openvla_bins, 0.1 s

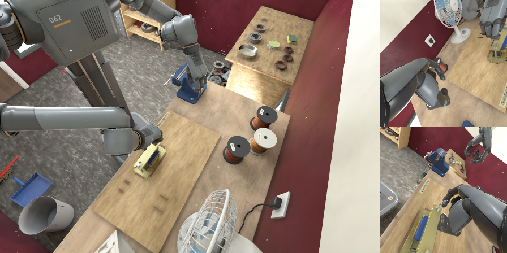R -156 62 703, -5 51 86, 60 -67 43, 7, tips 17 30 107, 25 63 109, 6 44 75, -13 40 67. L 16 -170 752, -5 51 86, -52 -75 41, 9, tips 17 -28 108, 26 -65 109, 6 -43 74, -13 -40 67. Camera 790, 5 -51 -86

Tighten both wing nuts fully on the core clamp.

131 125 131 130 111 100 20 128 128 128 128 128 128 128 128 128 128 128 128 128 128 128 128 128 128 25 128 128 128 128 128 128 128 128 128 128 128 128
